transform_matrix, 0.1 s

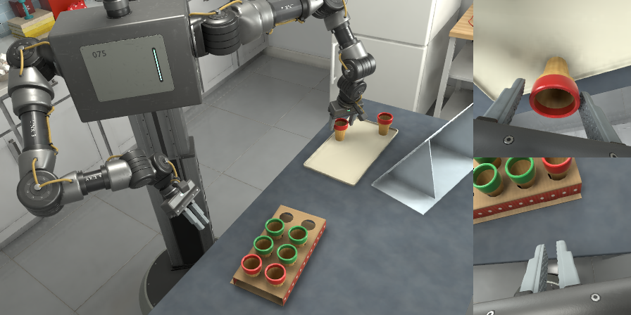R 354 120 973, 38 49 -79, 79 -61 0, 13. L -61 660 930, -29 -4 -96, 14 -99 0, 68. Base. Camera 1224 216 1905, -77 3 -63, 12 99 -11
right matrix: 0.479 0.792 0.377 0.354 0.625 -0.610 0.488 0.120 0.616 0.002 -0.787 0.973; gripper: 0.013
left matrix: 0.948 0.137 -0.288 -0.061 0.131 -0.991 -0.042 0.660 -0.291 0.002 -0.957 0.930; gripper: 0.068
base: 0.000 0.000 0.000

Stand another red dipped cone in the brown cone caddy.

right matrix: 0.479 0.792 0.377 0.354 0.625 -0.610 0.487 0.120 0.616 0.002 -0.788 0.973
left matrix: 0.948 0.137 -0.288 -0.061 0.131 -0.991 -0.041 0.660 -0.291 0.001 -0.957 0.930; gripper: 0.053
